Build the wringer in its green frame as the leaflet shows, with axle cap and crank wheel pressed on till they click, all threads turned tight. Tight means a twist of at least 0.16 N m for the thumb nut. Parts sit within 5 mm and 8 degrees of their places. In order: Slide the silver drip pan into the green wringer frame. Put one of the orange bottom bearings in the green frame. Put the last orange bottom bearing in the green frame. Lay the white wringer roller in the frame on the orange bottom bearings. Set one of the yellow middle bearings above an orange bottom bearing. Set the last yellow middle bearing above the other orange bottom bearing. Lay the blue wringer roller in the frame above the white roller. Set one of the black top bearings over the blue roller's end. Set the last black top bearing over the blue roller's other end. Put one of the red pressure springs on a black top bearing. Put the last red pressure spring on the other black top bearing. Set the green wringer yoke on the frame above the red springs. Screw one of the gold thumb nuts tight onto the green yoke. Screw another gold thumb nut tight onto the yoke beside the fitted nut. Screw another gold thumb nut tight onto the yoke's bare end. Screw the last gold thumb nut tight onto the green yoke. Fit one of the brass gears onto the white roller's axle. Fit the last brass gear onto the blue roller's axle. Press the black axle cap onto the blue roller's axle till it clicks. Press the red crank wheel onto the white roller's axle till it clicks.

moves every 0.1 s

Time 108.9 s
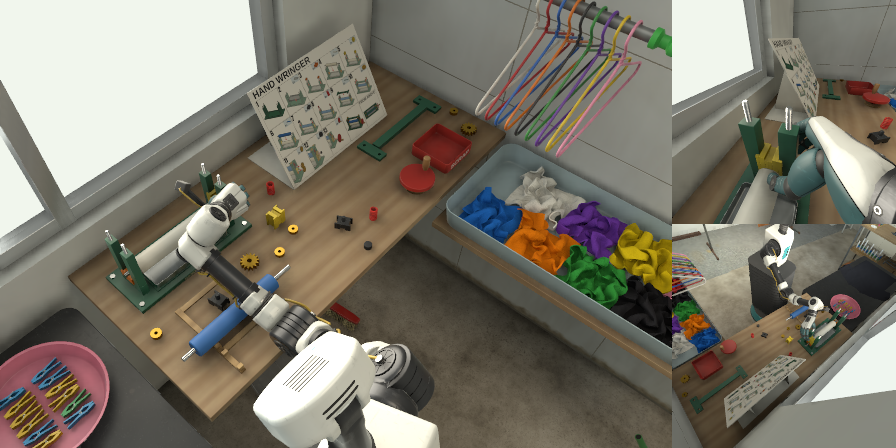C552 R430788497460577549566487574046t517519624i521579625m504579625r487580622l472581609e484793406

R514473482500500499500i500497500r500497500
R516468480499499497500
R514472484498496494500
R510482491498494490500
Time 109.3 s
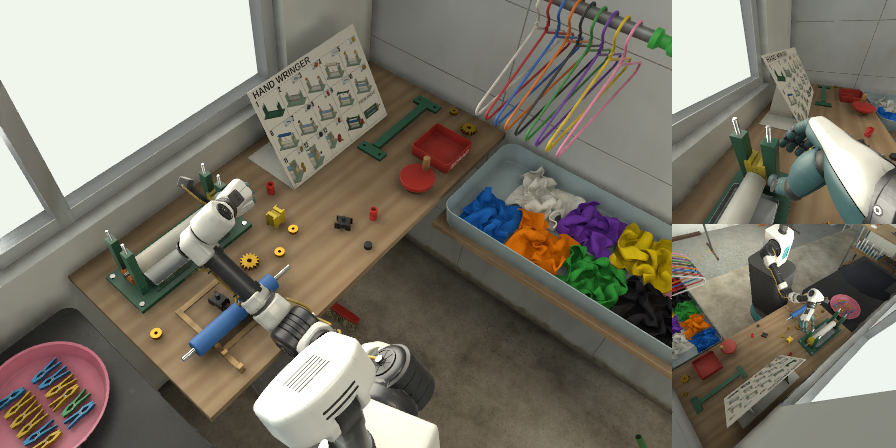C552 R436777491462579548564485576045t516517624i521577625m504577625r487577622l473579609e484794406

R507491497497492487500
R506494500497491486500
R507495502496489484500
R509496503496486481500
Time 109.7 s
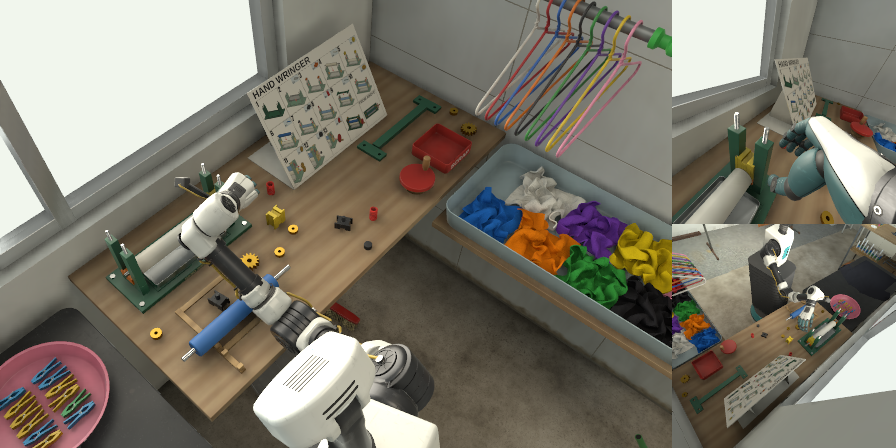C552 R439776490473588540550477584044t516517624i521577625m504577625r487577622l473579609e484791408

R511497504497484479500
R512499506497482479500
R512501507498481479500
R513503507499480479500
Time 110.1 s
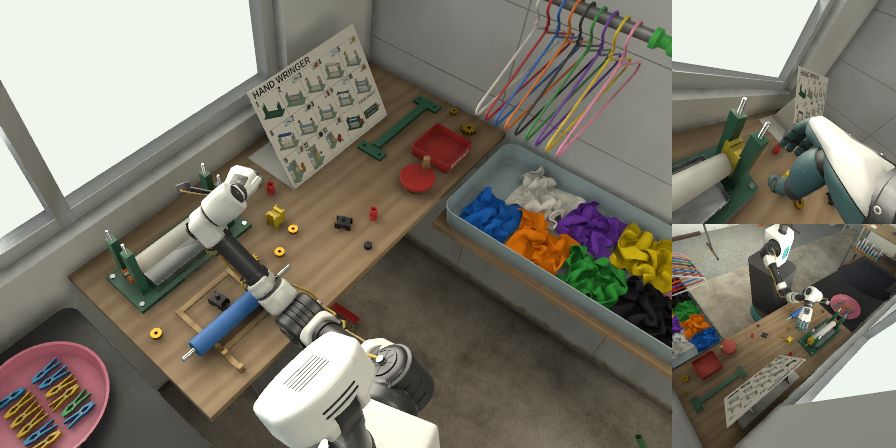C552 R444776493492595532519470594044t516517624i521577625m504577625r487577622l473579609e487790412

R513506506500480479500
R513507505501479478500
R512508504501480479500
R512510503502481479500
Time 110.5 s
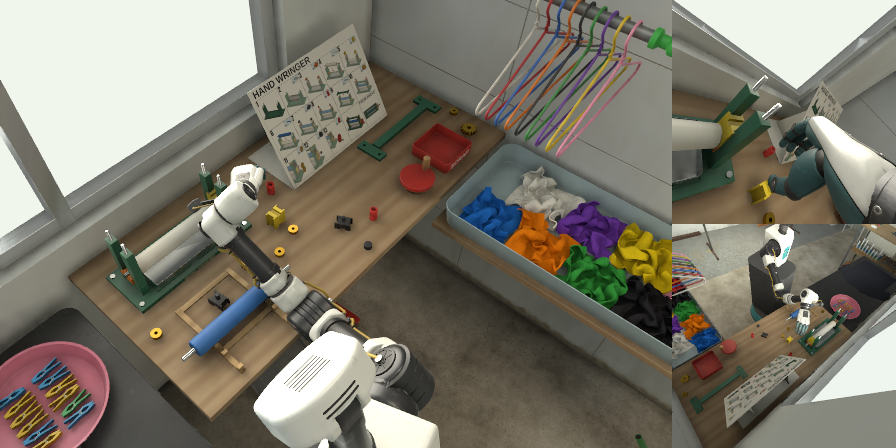C552 R450780496512594533482470594044t516517624i521577625m504577625r487577622l473579609e493792415

R512511502503481478500
R512513500504481478500
R512513500504481478500
R512514500504482477500
